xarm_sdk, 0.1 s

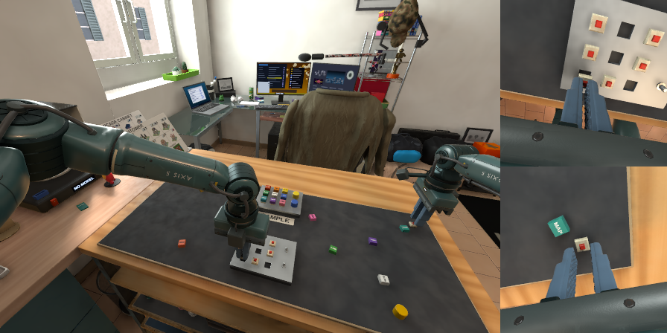R 563 -478 43, 0 0 -100, 97 -23 0, 18. L 422 31 59, 0 0 -100, -25 -97 0, 5. Base. Camera 119 3 496, 84 3 -53, 3 -100 0
right.set_servo_cartesian([563.0, -478.4, 43.0, -180.0, 0.0, 76.5])
right.set_gripper_position(140)
left.set_servo_cartesian([421.9, 31.0, 59.0, -179.9, 0.3, -14.8])
left.set_gripper_position(40)
base.move(0.0, 0.0, 0.0)

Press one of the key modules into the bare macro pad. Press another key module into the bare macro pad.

right.set_servo_cartesian([562.9, -477.4, 34.0, -179.9, 0.0, 76.5])
right.set_gripper_position(1)
left.set_servo_cartesian([421.8, 31.0, 54.0, -179.9, 0.3, -14.8])
left.set_gripper_position(0)
base.move(0.1, 0.2, 0.0)
